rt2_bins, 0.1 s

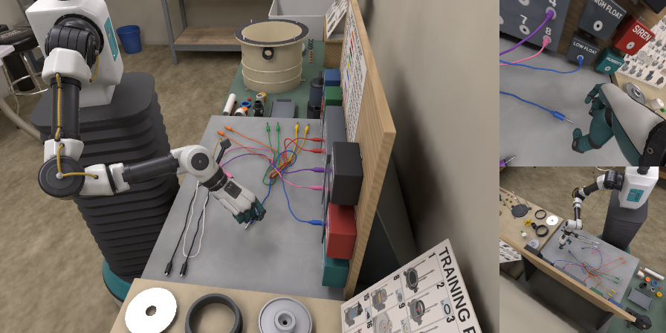R 396 -456 855, 9 11 -99, 78 -62 0, 37, tips 15 11 112, 15 83 113, 6 44 74, -10 40 66, -21 39 60. Base. Camera 340 -1115 1583, 9 76 -64, 99 -16 -5

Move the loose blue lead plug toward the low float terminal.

0 129 129 123 128 128 128 155 128 128 128 128 128 128 128 128 128 128 128 128 128 128 128 128 128 128
